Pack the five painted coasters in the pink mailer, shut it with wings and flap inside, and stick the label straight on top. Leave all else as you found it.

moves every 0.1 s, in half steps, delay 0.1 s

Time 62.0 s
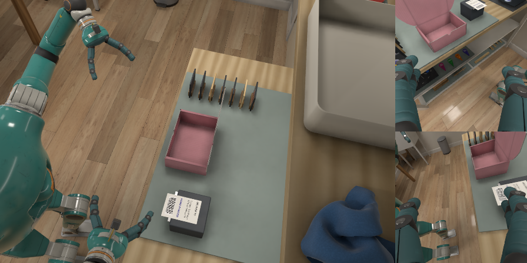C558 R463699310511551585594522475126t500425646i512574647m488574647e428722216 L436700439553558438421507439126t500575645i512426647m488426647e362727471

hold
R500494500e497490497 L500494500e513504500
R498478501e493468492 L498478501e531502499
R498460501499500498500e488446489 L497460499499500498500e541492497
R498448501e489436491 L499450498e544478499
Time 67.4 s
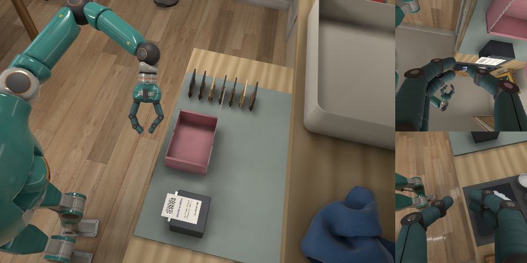C558 R445712244527573563592500460024t500479645i512520647m488520647e362699197 L471709381497571429600499495017t500518645i512483647m488483647e413667468

B505517496
B506519496
B507522495
B508524494
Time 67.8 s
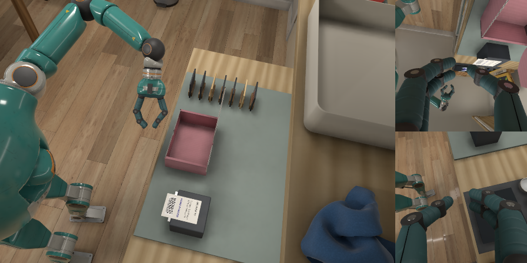C558 R447712251528573562591500459024t500479645i512520647m488520647e363699205 L474709388496571429600499494017t500518645i512483647m488483647e418667475

B509527494
B509529494
B510531493
B510533492
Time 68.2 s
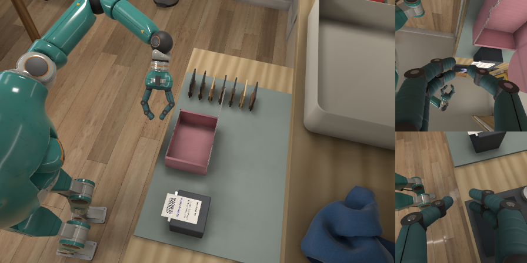C558 R450712261529573562591500458024t500479645i512520647m488520647e365699217 L479709397494571429600500492017t500518645i512483647m488483647e425667486

B511535492
B512536492
B512537491
B512538491
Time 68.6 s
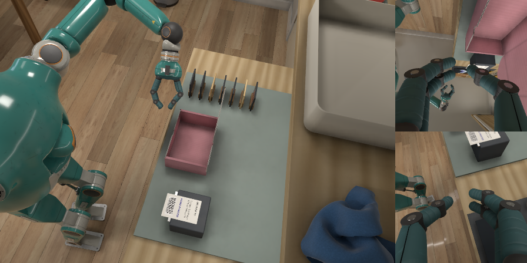C558 R454712274531573561590500456024t500479645i512520647m488520647e368699232 L487709409493571430599499489017t500518645i512483647m488483647e435667499

B512539491
B513540491
B513540491
B513540491
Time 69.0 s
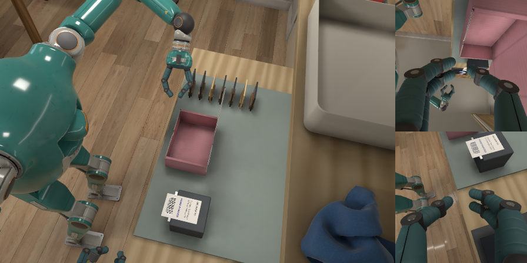C558 R459712288532573560588500453024t500479645i512520647m488520647e372699248 L495709422491571430599499486017t500518645i512483647m488483647e446667514

B513539491
B512539491
B512538491
B512537491
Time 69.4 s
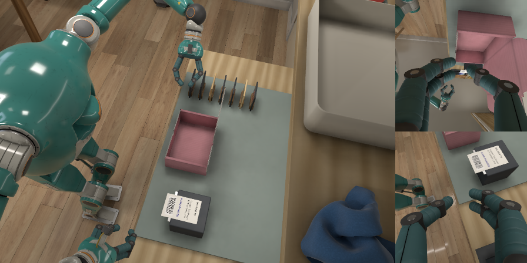C558 R464712303534573559587500450024t500479645i512520647m488520647e376699264 L505709436489571430599499483017t500518645i512483647m488483647e457667528

B512536491
B511535492
B510533493
B510531493
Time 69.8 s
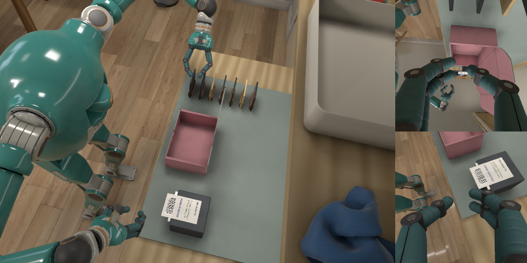C558 R469712315536573558586500448024t500479645i512520647m488520647e380699279 L513709448487571430598500481017t500518645i512483647m488483647e467667540

B510529493
B509527494
B508525494
B507522495
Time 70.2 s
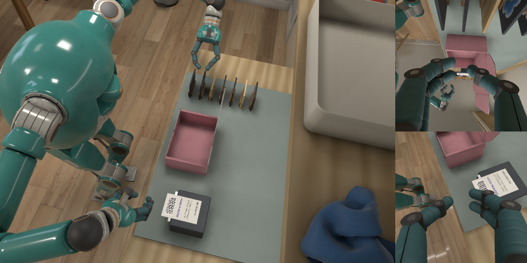C558 R473712324536573558585500447024t500479645i512520647m488520647e383699290 L519709455486571431598500479017t500518645i512483647m488483647e476667550

B506519495
B505516496
B504514497
B503511498
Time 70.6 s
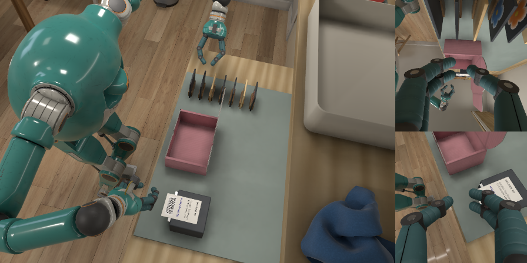C558 R476712330537573557584500446024t500479645i512520647m488520647e385699297 L523709461485571431598500478017t500518645i512483647m488483647e481667556

B502507498
B501504499
L499500498
hold
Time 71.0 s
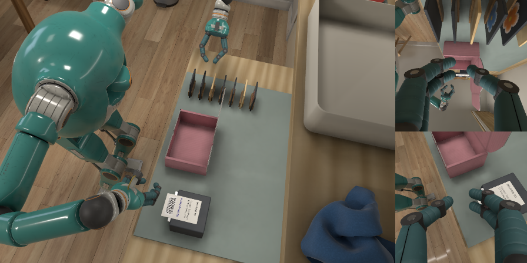C558 R477712332538573557584500445024t500479645i512520647m488520647e386699299 L525709463484571431597500478017t500518645i512483647m488483647e482667557

hold
L493506511
L484512522
L473520540
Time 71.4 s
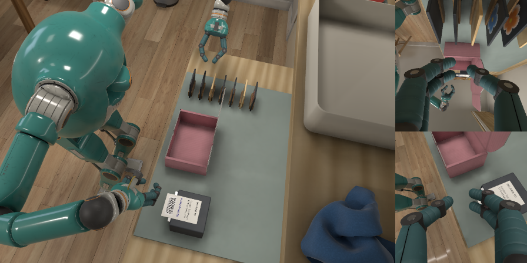C558 R477712332537573557584500445024t500479645i512520647m488520647e386699299 L523711465485571431597500478017t500518645i512483647m488483647e480666559

L463526554
L457536562
L457542556
L465548530501500502500
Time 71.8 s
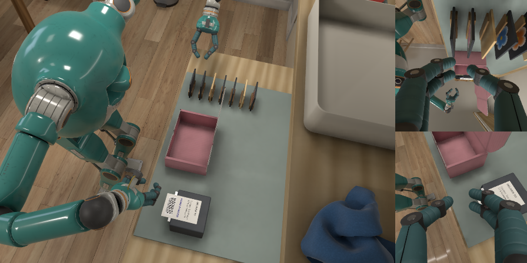C558 R476712332538573557584500445024t500479645i512520647m488520647e386699299 L515718477485570431597499478017t500518645i512483647m488483647e467660564

L477552501
L489544487
L496530487
L498516492
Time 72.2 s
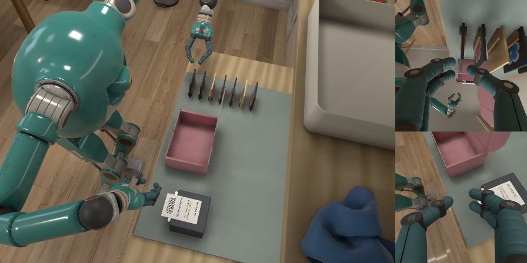C558 R477712332538573557584500445024t500479645i512520647m488520647e386699299 L512727476484570431597500478017t500518645i512483647m488483647e468662564

L499506496
hold
hold
L497508490
